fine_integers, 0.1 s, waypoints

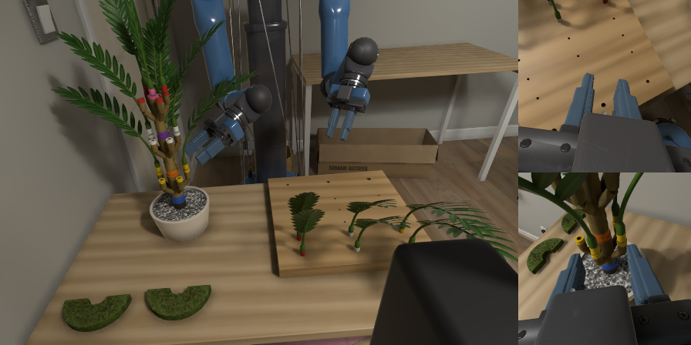R 579 -269 889, 51 -77 -38, -84 -55 0, 50. L 559 94 894, 49 -41 -77, -64 -77 0, 26. Base. Camera 1266 -165 1264, -84 6 -55, 11 99 -6
57865,-26910,88942,19728,-10631,13281,5046,55936,9426,89449,25953,-9395,9335,2583,0,0,0

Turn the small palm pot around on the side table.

56563,-28056,88183,21319,-8509,14628,5046,55854,9518,89433,25823,-9456,9398,2583,-11,32,-5
